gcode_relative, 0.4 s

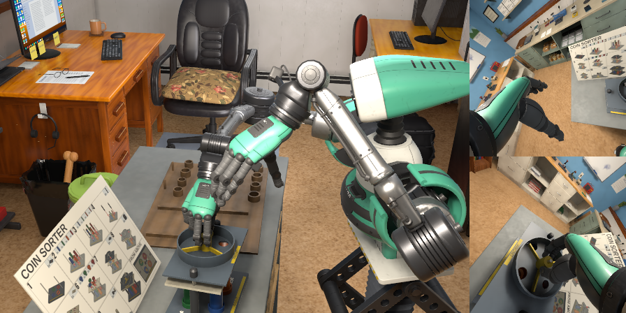R 484 69 196, 4 -1 -100, 38 92 0, 18, tips 15 30 124, 24 63 125, 6 63 125, -10 43 56, -22 42 51. L 425 331 480, 0 -1 -100, -96 -26 0, 96, tips 15 12 123, 21 -106 124, 4 -106 125, -13 -107 122, -28 -104 102. Base. Camera 548 1185 977, -10 -89 -45, -99 11 1

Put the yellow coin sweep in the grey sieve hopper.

T1 G91 G1 X0.4 Y0.0 Z-4.8 A0.0 B0.0 C0.0 S2.8
